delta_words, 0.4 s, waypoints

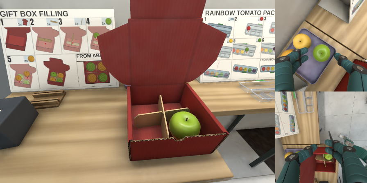R 309 20 214, -1 99 10, 8 10 -99, 20, tips 0 -19 146, 12 18 147, -12 18 147. L 77 164 430, 27 92 27, 60 6 -80, 69, tips 0 44 145, 12 -43 147, -12 -43 146. Base. Head 20 37. Camera 274, 0 61 80, 100 0 0

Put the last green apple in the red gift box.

R right 0 open 1t500499500i500500500m500500500 L left 4 down 63 away 1 open 8t500504500i500496500m500496500 B500500500 E500499
